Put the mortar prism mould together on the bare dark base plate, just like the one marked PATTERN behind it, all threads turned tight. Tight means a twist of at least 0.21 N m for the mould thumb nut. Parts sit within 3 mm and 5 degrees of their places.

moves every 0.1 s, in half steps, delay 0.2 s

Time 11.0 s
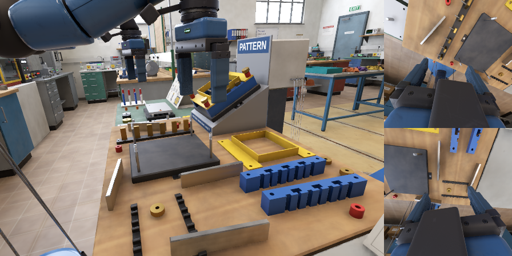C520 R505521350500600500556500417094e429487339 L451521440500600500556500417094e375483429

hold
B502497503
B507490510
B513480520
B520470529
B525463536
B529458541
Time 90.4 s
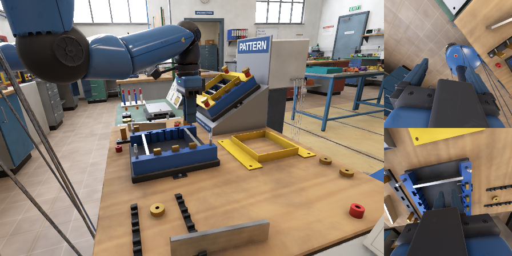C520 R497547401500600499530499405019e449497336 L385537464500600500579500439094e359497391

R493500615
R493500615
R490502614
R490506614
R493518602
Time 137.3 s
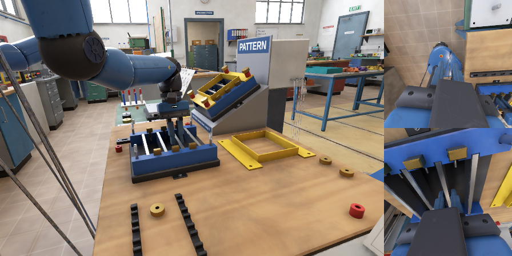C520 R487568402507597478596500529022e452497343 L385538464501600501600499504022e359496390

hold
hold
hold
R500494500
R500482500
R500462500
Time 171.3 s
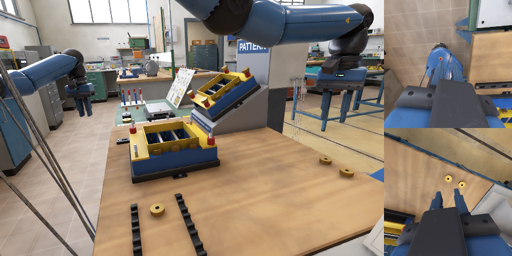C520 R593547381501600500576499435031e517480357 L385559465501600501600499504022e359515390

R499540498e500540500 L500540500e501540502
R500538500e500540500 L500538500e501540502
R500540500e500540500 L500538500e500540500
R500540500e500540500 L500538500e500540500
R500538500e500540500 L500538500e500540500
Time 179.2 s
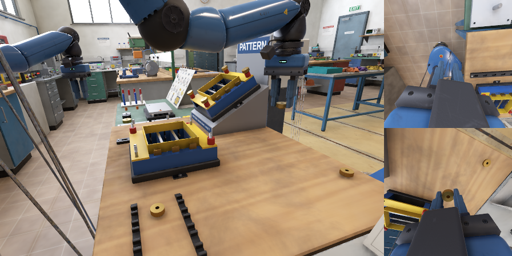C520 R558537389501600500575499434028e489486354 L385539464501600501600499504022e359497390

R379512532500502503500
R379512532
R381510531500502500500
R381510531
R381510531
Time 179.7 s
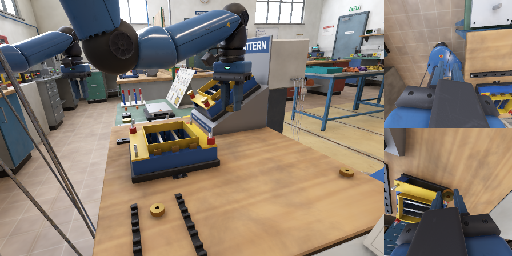C520 R525540397500600500575499434028e466495349 L385539464501600501600499504022e359497390

R381510531
R381512531501502502500
R379512532
R379510532
R379512532
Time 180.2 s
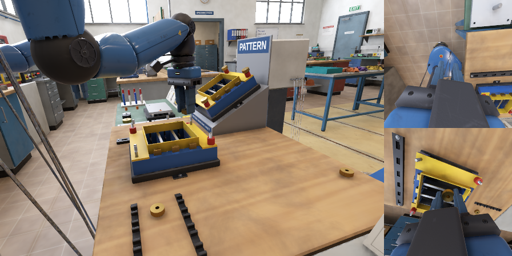C520 R495542404501600500574499433028e451498339 L385539464501600501600499504022e359497390

R382512532
R384514531
R394516528500502503500
R412516525
R443518517
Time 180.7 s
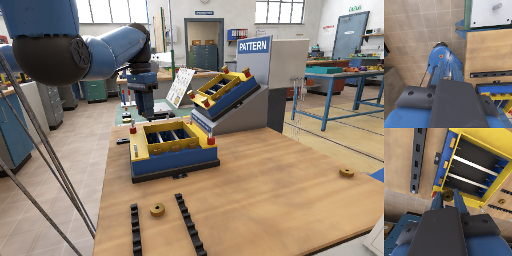C520 R459546412501600500574499433028e448498334 L385539464501600501600499504022e359497390

R472518509
R490512503
hold
R500500500
hold
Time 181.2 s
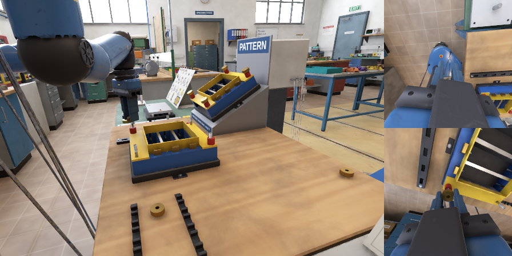C520 R449550415500600500573500432028e448498336 L385539464501600501600499504022e359497390

hold
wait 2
R499502498
R499506498502500499500
R499508498
R499508498
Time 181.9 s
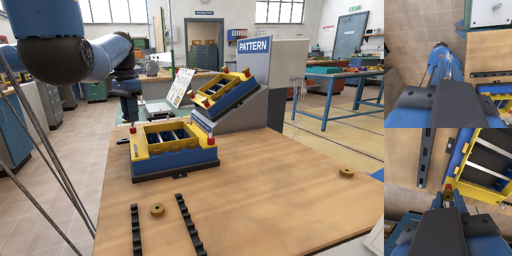C520 R448550415500600500573500432028e448498336 L385539464501600501600499504022e359497390

R500508500
R500506500
R500506500
R500508500
R500508500
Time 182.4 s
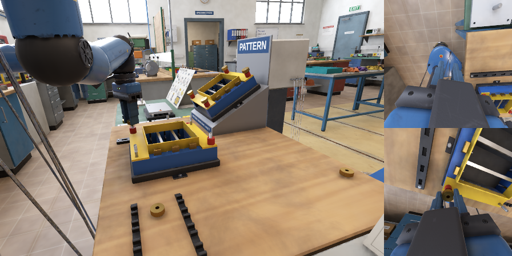C520 R448553415501600500573500432028e448498335 L385539464501600501600499504022e359497390

R500506500
hold
hold
R500500500
hold
hold
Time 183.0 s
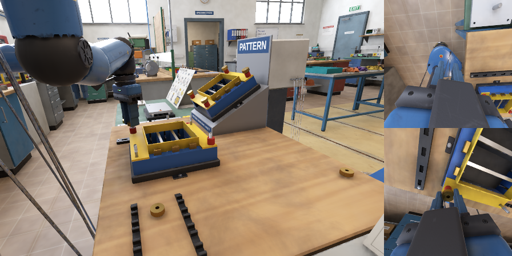C520 R448554415501600500573500432028e448498335 L385539464501600501600499504022e359497390

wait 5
R500500500500500500518
R500502500
R498504501
hold
hold
hold
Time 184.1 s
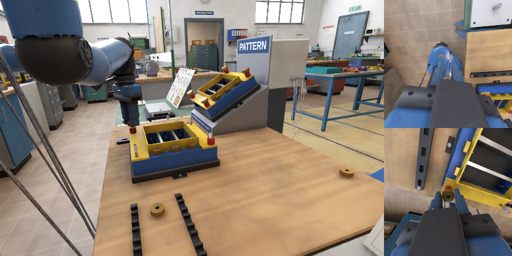C520 R448554415501600500573500432040e448498335 L385539464501600501600499504022e359497390

hold
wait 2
R500498500
R500494500
R500482500
R504464499
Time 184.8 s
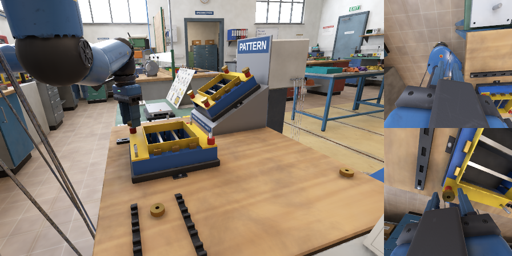C520 R448554415501600500573500432046e448498335 L385539464501600501600499504022e359497390

R515436494
R533420488
R567436476
R599460466
R615478460498498501500
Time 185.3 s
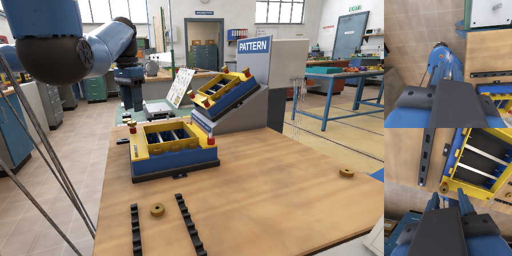C520 R454539413500600501573500432046e448498335 L385539464501600501600499504022e359497390

R618488458
R621492458
R621492458
R618492458
R620494457
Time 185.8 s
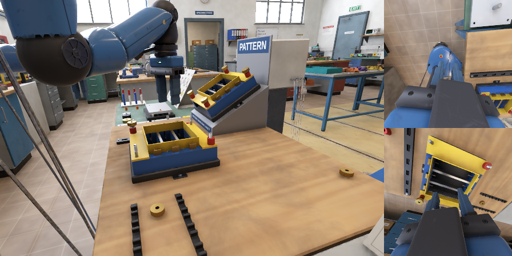C520 R486534403499600501574501433046e448498335 L385539464501600501600499504022e359497390

R621492458498498497500
R621492458
R621492458
R621492458
R620492457499498498500
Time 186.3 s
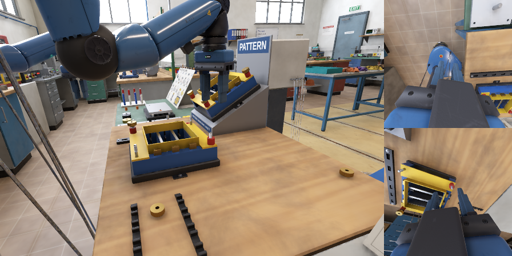C520 R519532392500600500575500433046e458497343 L385539464501600501600499504022e359497390

R620492457
R621492458
R621490458
R621490458
R620492457
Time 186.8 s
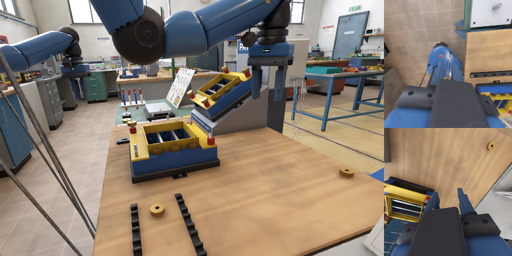C520 R552530381499600500575500434046e479492349 L385539464501600501600499504022e359497390

R620492457502498499500
R618490458
R610490461
R597492466499500498500
R569494476
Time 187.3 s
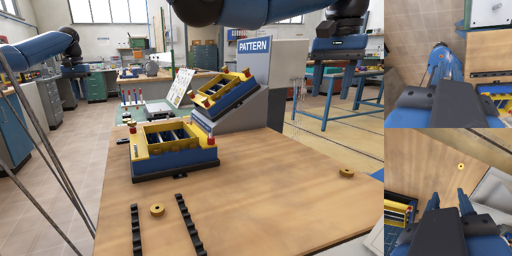C520 R584527370499600500576501435046e505477350 L385539464501600501600499504022e359497390

R541494485
R517496493
R506498498
R500500500
hold
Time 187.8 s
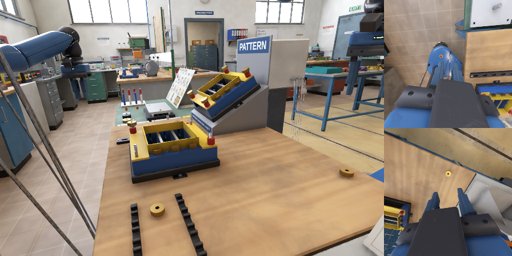C520 R598526365499600500576500435046e520462350 L385539464501600501600499504022e359497390

R500502500
R500508500e500508500 L500506500e501508502
R500518500e500520500 L500518500e501518502
R500528500e500532500 L500528500e501530502
R500538500e500538500 L500538500e501538502
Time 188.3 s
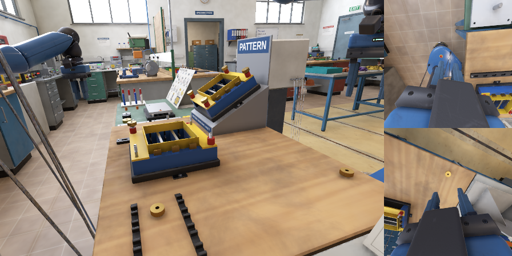C520 R598528365500600500576500435046e520462350 L385540464501600501600499504022e359498390

R500548500e500542500 L500548500e500542500
R500552500e500542500 L500554500e499542498
R500546500e500542500 L500546500e500540500
R500540500e500540500 L500540500e500540500
R500538500e500540500 L500538500e500540500
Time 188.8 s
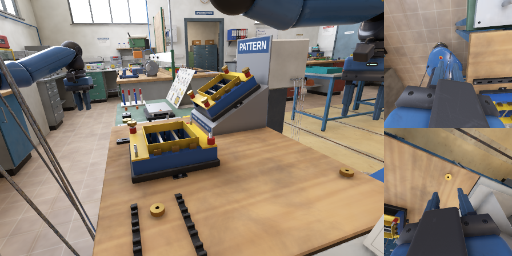C520 R598540365500600500576500435046e520473350 L385553465501600500600499504022e359508390

R500538500e500540500 L499540498e500540500
R500540500e500542500 L499540498e500540500
R500540500e500542500 L500540500e501542502
R500540500e500544500 L500540500e501542502
R500542500e500544500 L500542500e501542502
